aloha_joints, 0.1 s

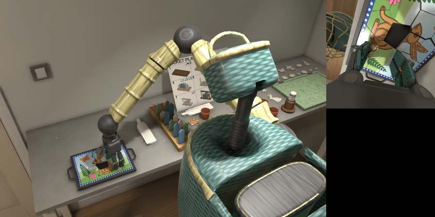R joints 120 -6 57 107 116 50 -1, 526 245 39, 0 -1 -100, 99 10 0, 64. Torso joints 638. Base. Camera -345 460 1057, 68 -37 -63, -49 -87 -1
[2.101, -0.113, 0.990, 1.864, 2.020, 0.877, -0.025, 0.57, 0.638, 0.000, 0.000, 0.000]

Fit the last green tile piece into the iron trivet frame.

[2.099, -0.115, 0.989, 1.864, 2.018, 0.874, -0.023, 0.49, 0.638, 0.000, 0.000, 0.000]
